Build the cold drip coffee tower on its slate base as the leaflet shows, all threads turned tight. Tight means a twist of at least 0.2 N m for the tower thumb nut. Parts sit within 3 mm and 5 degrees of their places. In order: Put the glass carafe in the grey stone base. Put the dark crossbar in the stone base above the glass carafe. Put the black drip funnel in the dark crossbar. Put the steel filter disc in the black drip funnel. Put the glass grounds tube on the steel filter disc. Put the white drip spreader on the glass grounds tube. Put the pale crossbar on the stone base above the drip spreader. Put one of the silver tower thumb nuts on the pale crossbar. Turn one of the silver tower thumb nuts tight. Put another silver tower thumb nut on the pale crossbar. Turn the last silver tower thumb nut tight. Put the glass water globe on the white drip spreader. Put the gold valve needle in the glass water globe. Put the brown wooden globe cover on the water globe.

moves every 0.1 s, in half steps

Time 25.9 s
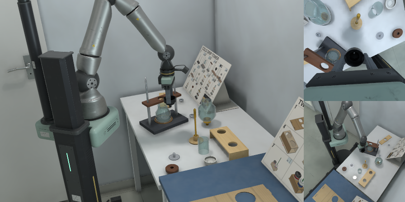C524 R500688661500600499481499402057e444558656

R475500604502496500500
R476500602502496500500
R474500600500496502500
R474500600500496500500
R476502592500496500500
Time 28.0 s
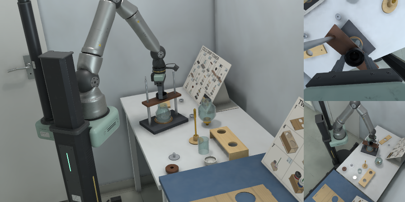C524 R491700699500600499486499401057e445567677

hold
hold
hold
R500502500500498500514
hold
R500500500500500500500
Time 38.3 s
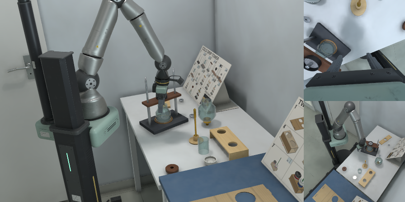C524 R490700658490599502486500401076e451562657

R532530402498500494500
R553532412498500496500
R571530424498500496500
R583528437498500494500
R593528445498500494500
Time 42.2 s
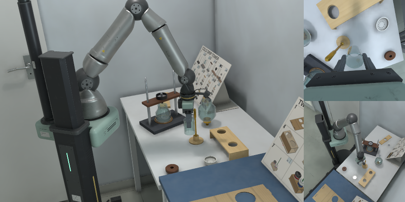C524 R519707635500600500486500401051e471573647

R435432555
R437432555
R437430557
R437432559
R442438567
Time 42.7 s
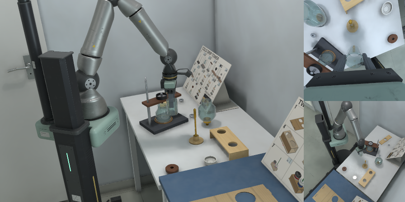C524 R501688651500600500486500401051e445558652

R449446578
R462460591
R474474600
R483488605
R489496607
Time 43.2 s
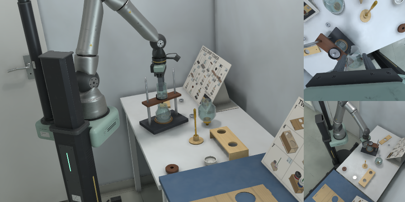C524 R492679677500600499486499401051e433555655

R495498608
R496500600
R496510568
R499518536
R501512514
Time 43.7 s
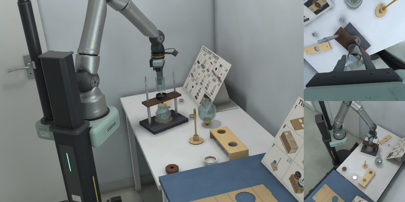C524 R491680699500600499486499401051e435558665

hold
hold
hold
hold
hold
R500510498
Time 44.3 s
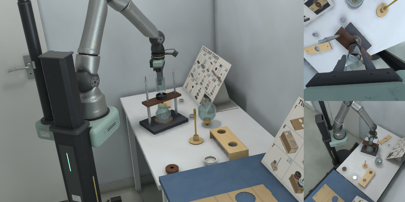C524 R491681699500600500486500401051e436559666

R498522498500502500500
R500528500
R500526500
R500524500
R500520500
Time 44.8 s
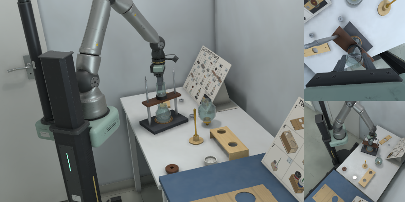C524 R491688699500600500485500401051e439561669

R500512500
R500504500
hold
hold
R500500500500500500513
hold
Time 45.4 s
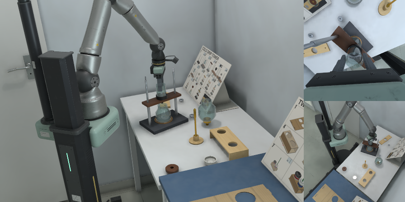C524 R491689699500600500486500401064e440562670

hold
hold
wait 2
R500484500
R500466500
R500450496
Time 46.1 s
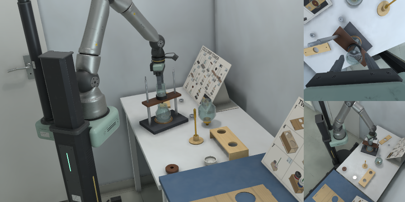C524 R491684699500600500486500401064e438560668

R501446486
R502458456
R502476426500500500516
R506490406
R507498396
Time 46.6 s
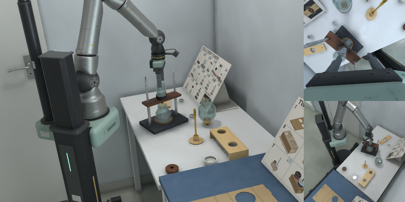C524 R491676681500600500486500401080e432555656

R511506395
R515512395
R524522400
R532532406
R541544415
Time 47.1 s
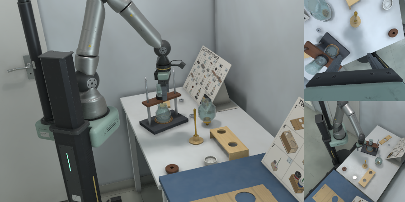C524 R497682653500600500486500401080e436555650

R549552422
R554558426
R554560430
R554558432
R556558430
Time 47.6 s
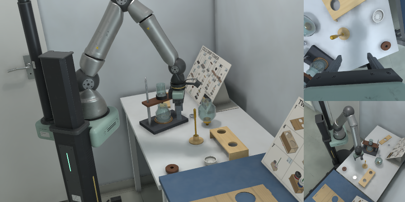C524 R512698633500600500486500401080e460565648

R556560430
R554560430
R554558432
R554558432
R554560430
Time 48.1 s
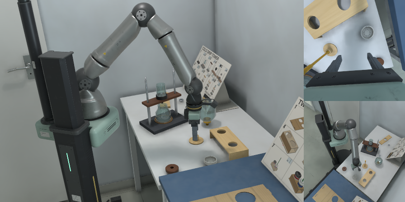C524 R527715613499600500486500401080e480580637

R556560430
R554558432
R549554438
R534544459
R516534481
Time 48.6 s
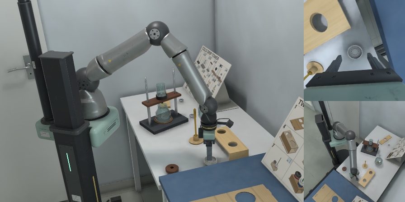C524 R539730598499600500486500401080e492598626

R504518494
hold
hold
hold
R502512500
R500524502
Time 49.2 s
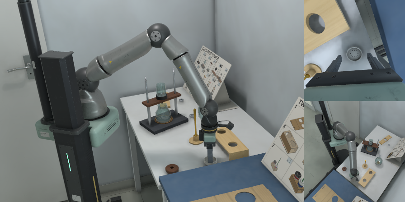C524 R539732597500600500486500401080e494600625

R500530502
R500526500
R500516500
hold
hold
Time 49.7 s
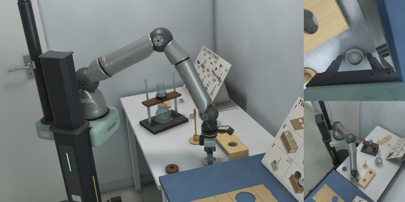C524 R539738597500600500486500401080e496604624

R500500500500500500462
hold
hold
hold
hold
hold
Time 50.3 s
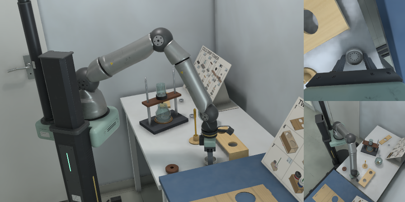C524 R539738597500600500486500401054e496604624

R500484502
R496466506
R478452526
R462444549
R451438562
